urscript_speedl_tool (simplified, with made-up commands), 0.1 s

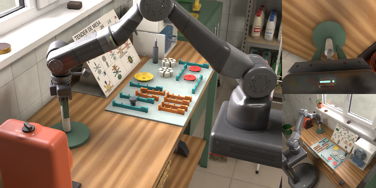R -271 747 1213, 0 100 0, 31 0 -95, 46. Base. Camera 859, 0 49 87, 100 -1 0

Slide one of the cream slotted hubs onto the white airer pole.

speedl(in_tool([0.054, -0.003, -0.030, 0.00, 0.01, -0.09]), a=5)
rq_move(149)
set_base([0.000, 0.000, 0.00])
